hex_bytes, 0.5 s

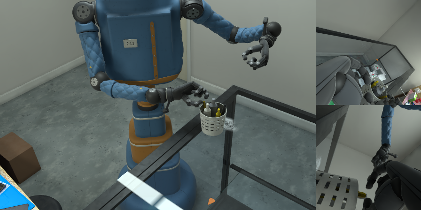R 147 795 1103, 75 9 -65, 64 -32 70, 8, tips 17 29 107, 25 64 109, 6 44 74, -13 41 67. L 327 687 1210, -92 29 -25, -33 -30 89, 6, tips 17 -30 107, 25 -62 109, 6 -44 75, -13 -40 66. Camera 1934, -4 59 81, 100 6 0

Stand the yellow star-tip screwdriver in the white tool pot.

5368F456C800800800B2B7FF77A80F8018818098008008008008008008007FE800800800800EE3800800800800800800800800800800800800
